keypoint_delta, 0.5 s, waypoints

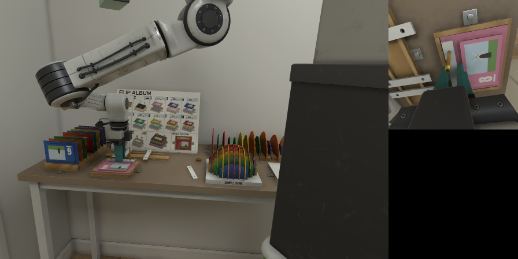R -287 366 906, 0 100 0, -6 0 -100, 17. Base. Camera 372, 1 25 97, 100 -4 0

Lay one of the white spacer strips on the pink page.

R500499500501500515499500485
